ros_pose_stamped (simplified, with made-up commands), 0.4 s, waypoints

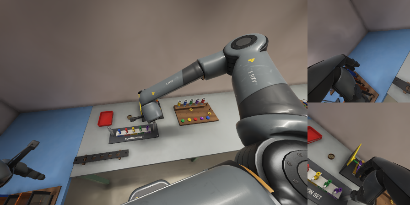R 482 -103 179, -2 -3 -100, 98 -18 -1, 35, tips 17 21 123, 26 72 124, 6 73 125, -13 40 66. L 329 402 263, 0 1 -100, -51 -86 -1, 96, tips 17 13 122, 29 -106 123, 6 -107 125, -18 -107 121. Base. Head -17 48. Camera 125 -24 723, 64 -20 -74, -30 -95 0
right_pose: {position: {x: 0.4818, y: -0.1025, z: 0.1790}, orientation: {x: 0.767, y: 0.641, z: -0.016, w: 0.007}}
right_gripper: {position: 0.0354}
right_thumb: {thumb_x: 0.0168, thumb_y: 0.0206, thumb_z: 0.1232}
right_index: {index_x: 0.0258, index_y: 0.0723, index_z: 0.1245}
right_middle: {middle_x: 0.0056, middle_y: 0.0727, middle_z: 0.1245}
right_ring: {ring_x: -0.0131, ring_y: 0.0402, ring_z: 0.0663}
left_pose: {position: {x: 0.3285, y: 0.4023, z: 0.2628}, orientation: {x: -0.964, y: 0.264, z: 0.000, w: 0.005}}
left_gripper: {position: 0.0960}
left_thumb: {thumb_x: 0.0169, thumb_y: 0.0126, thumb_z: 0.1220}
left_index: {index_x: 0.0291, index_y: -0.1060, index_z: 0.1235}
left_middle: {middle_x: 0.0056, middle_y: -0.1069, middle_z: 0.1246}
left_ring: {ring_x: -0.0180, ring_y: -0.1070, ring_z: 0.1210}
base: {forward: 0.0000, left: 0.0000, turn_left: 0.000}
head: {pan: -0.302, tilt: 0.834}

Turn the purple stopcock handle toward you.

right_pose: {position: {x: 0.4835, y: -0.0894, z: 0.1665}, orientation: {x: 0.631, y: 0.775, z: -0.011, w: -0.002}}
right_gripper: {position: 0.0353}
right_thumb: {thumb_x: 0.0170, thumb_y: 0.0206, thumb_z: 0.1232}
right_index: {index_x: 0.0257, index_y: 0.0716, index_z: 0.1245}
right_middle: {middle_x: 0.0056, middle_y: 0.0731, middle_z: 0.1245}
right_ring: {ring_x: -0.0133, ring_y: 0.0400, ring_z: 0.0662}
left_pose: {position: {x: 0.3286, y: 0.4025, z: 0.2623}, orientation: {x: -0.965, y: 0.264, z: 0.000, w: 0.005}}
